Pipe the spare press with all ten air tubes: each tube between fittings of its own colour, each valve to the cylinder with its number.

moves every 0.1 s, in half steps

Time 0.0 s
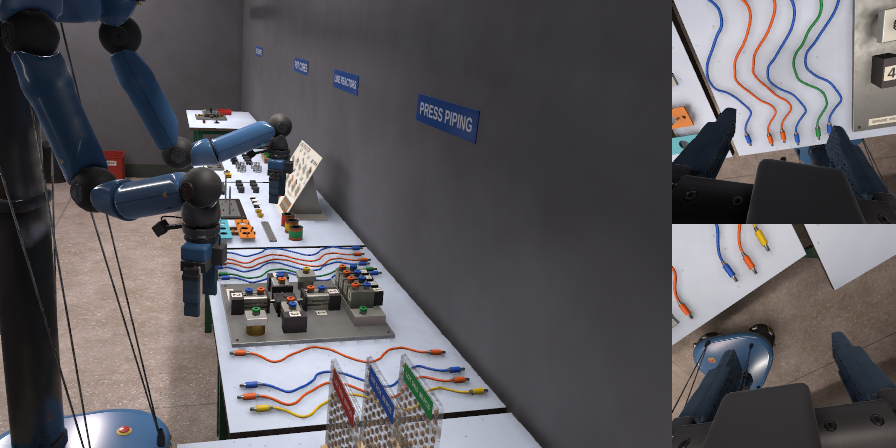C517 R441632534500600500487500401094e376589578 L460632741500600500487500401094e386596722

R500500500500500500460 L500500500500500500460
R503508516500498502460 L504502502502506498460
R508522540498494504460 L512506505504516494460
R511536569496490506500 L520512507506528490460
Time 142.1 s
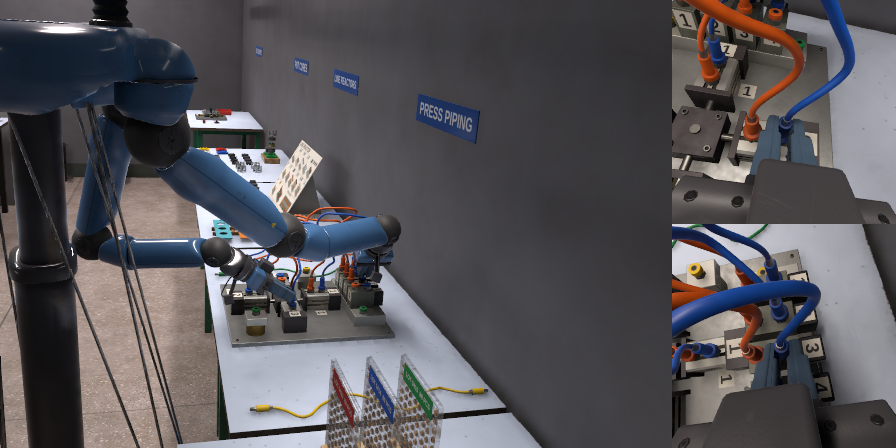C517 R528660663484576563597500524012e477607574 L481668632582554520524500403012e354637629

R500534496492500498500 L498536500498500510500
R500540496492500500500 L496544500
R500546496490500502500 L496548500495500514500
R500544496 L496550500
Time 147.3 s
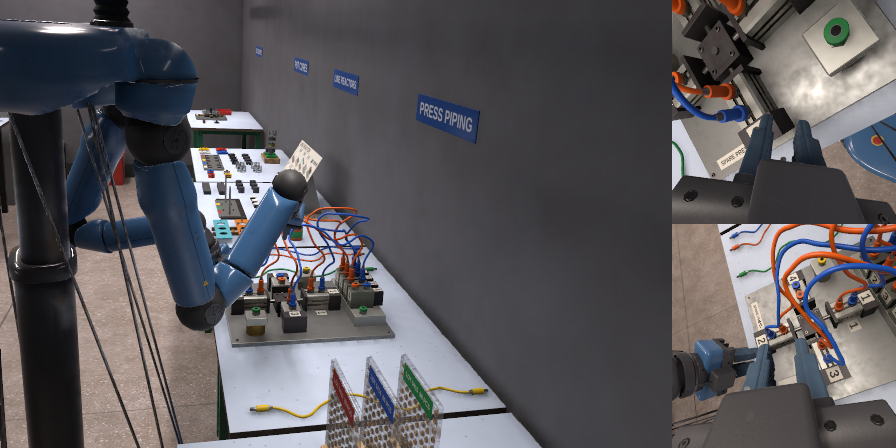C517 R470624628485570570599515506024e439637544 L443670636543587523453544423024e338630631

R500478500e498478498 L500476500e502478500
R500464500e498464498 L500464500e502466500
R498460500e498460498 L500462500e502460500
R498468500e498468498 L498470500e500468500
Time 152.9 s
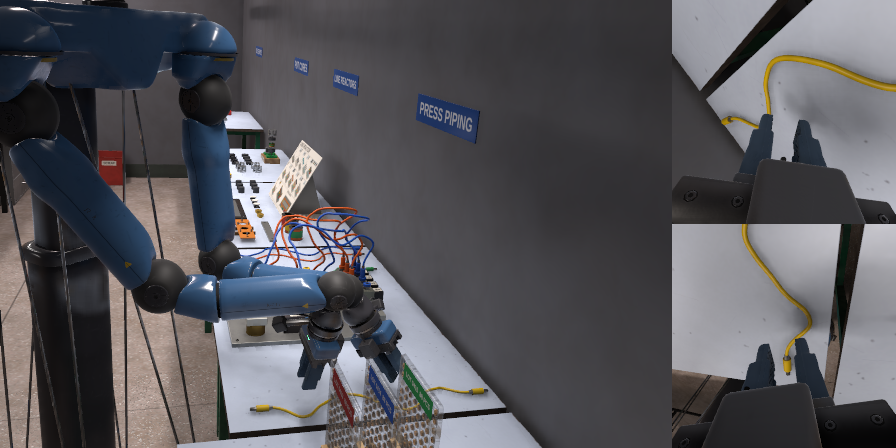C517 R494674536477596519532526409024e427614514 L549680559557582497432550553024e440631595

R476536501473504531500 L617502519528528493500
R470530503473504529500 L617498517530534495500
R460524504469502529500 L618492513532542497500
R452518506467502529500 L614488509534546497500
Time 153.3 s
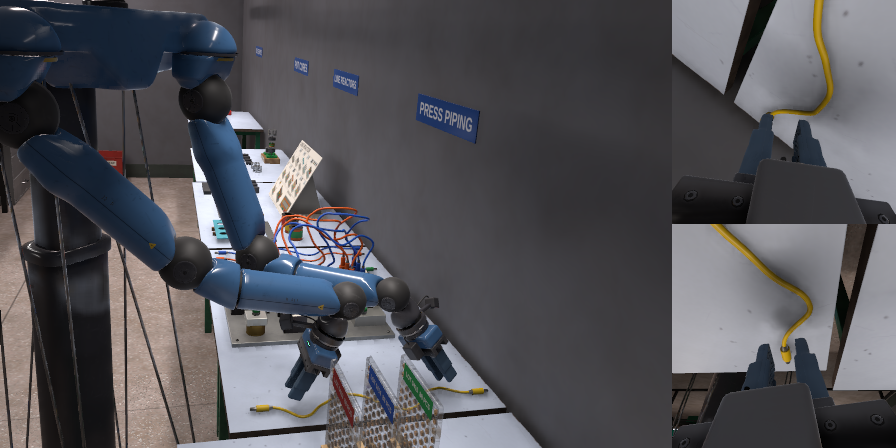C517 R486680537455590498526511404024e437605520 L575680563559581499452536580024e462625589

R454508506469502525500 L592486506528544497500
R462502504475502517500 L564488503522534497500
R478500503488502507500 L532492499512520499500
hold
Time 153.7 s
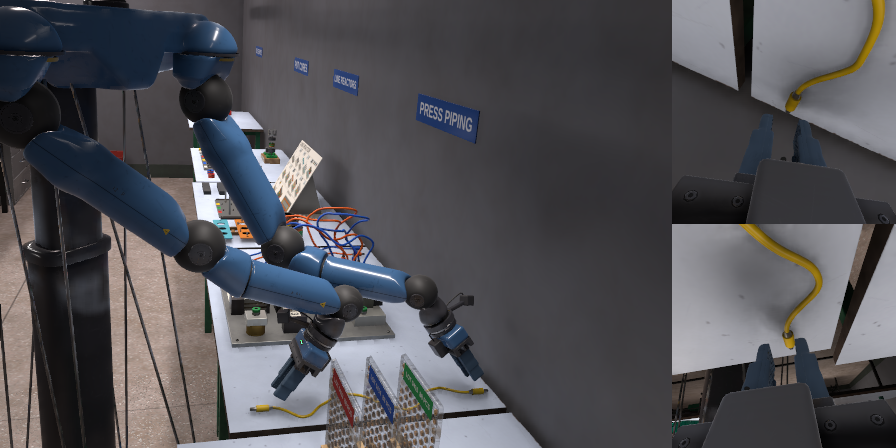C517 R480681538446583487523500403024e441599526 L587678563560580497471525592024e476618586

R498498498500500500500
hold
R500500500
hold
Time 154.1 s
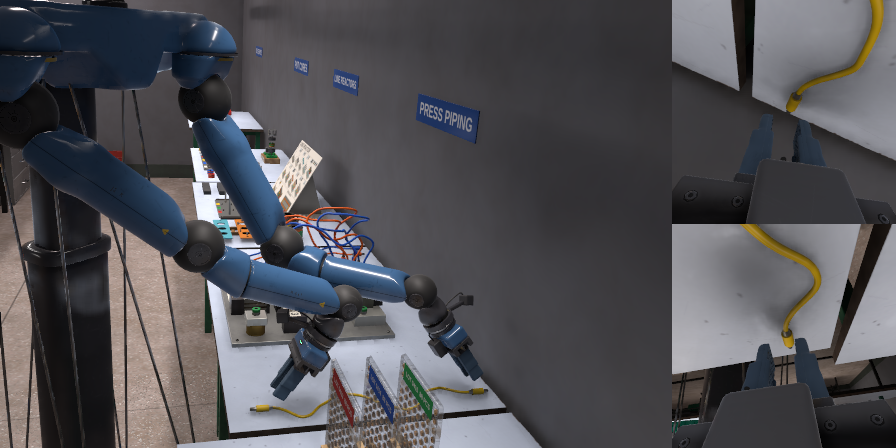C517 R480681538446583487524500403024e441599526 L587678563560580497471525592024e476618586

R500500502
R500502502 L500498500
hold
hold
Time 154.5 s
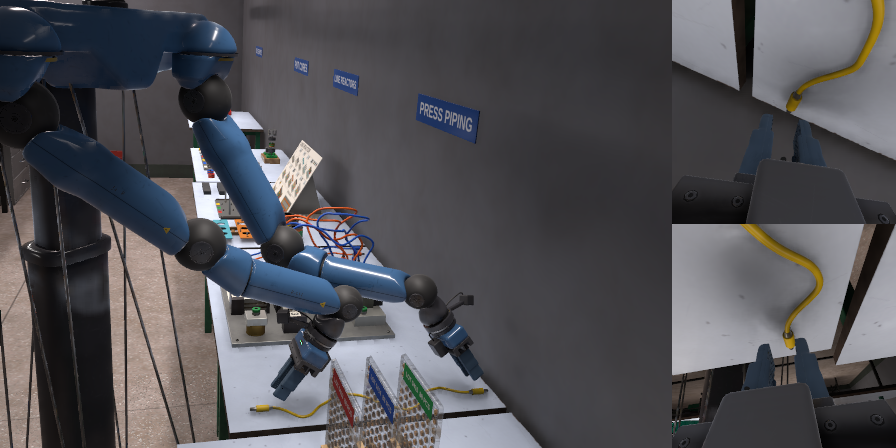C517 R480681538446583487524500403024e442598526 L587678563560580497471525592024e476618586

hold
R490510496
R480520491
R475524487
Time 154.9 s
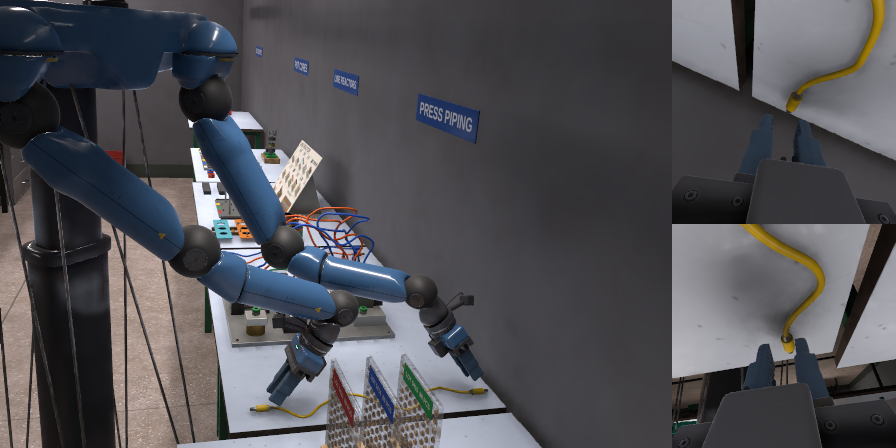C517 R477684537446583487524500403024e439601526 L587678563560580497471525592024e476618586

R475522487500500502500
R480518491
R488514497
R492510500
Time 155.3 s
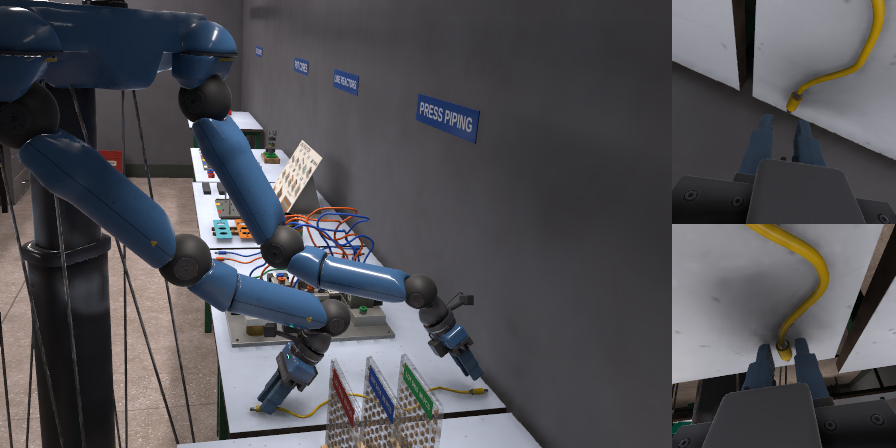C517 R473688535445583487524500403024e436605524 L587678563560580497471525592024e476618586

R494506500
hold
hold
R498500498500500500476
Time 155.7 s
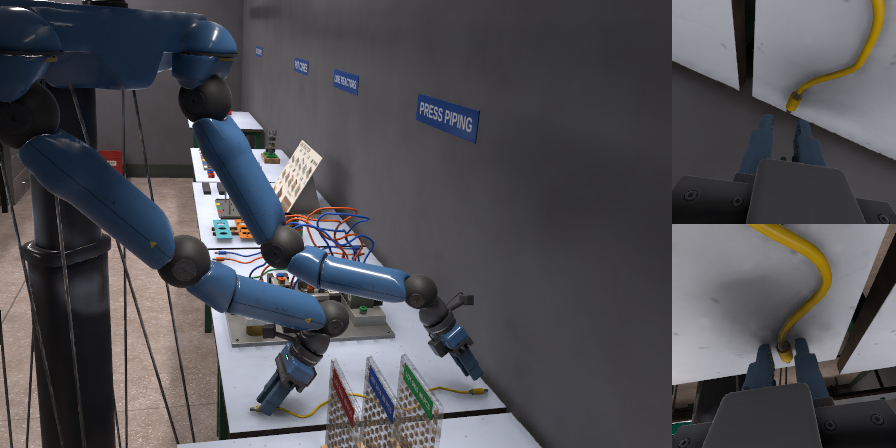C517 R473688535445583487524500403024e435606524 L587678563560580497471525592024e476618586

hold
hold
hold
hold
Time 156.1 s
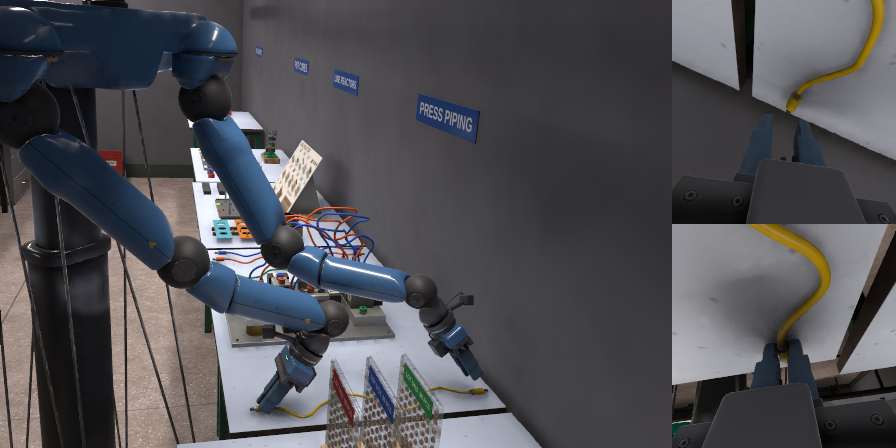C517 R473688535445583487524500403012e435606524 L587678563560580497471525592024e476618586

hold
R510492504502500498500 L500500500502500498500
R530476509504500496500 L502502500506500496500
R536472506508500496500 L502506502516500491500
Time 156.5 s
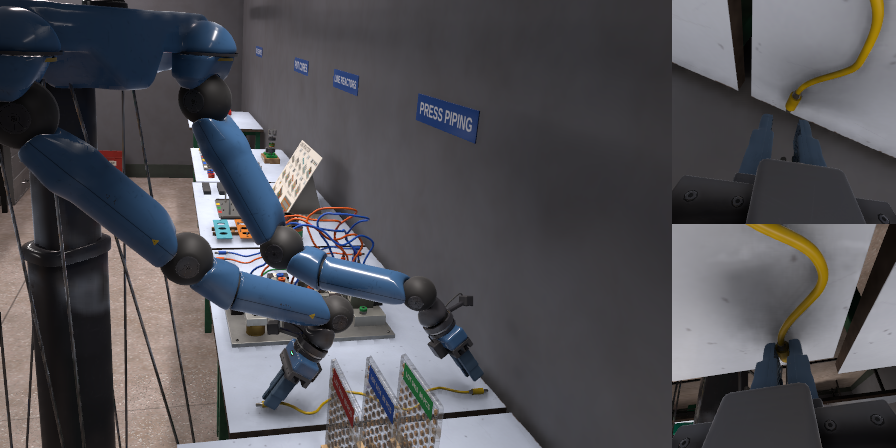C517 R477685536447584489524502403012e436605524 L588678563562579500472522593024e476618586

R524482497514500501500 L506508506535502479500
R507494486516500505500 L504510506541504476500
R495498480512500509500 L500506502533506479500
R489500481508500508500 L498502502521506487500
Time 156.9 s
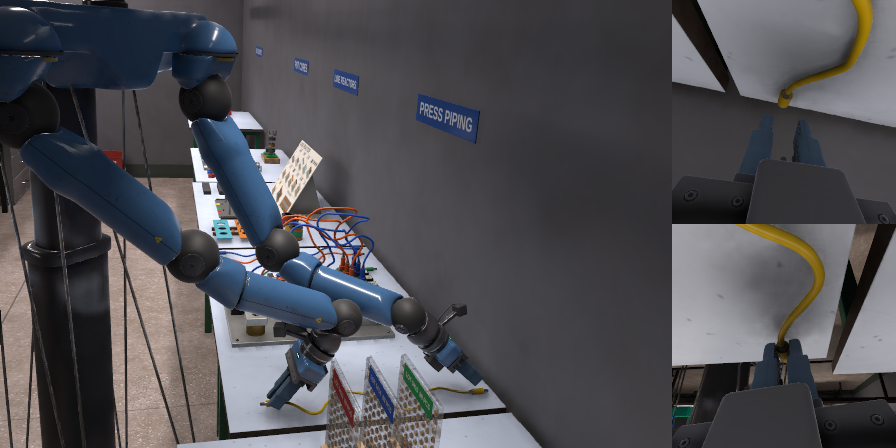C517 R478684533443582497523512404012e440602521 L588680564574566516477502597024e474619583

R494498492 L498500502510502494500
hold
hold
L500498500
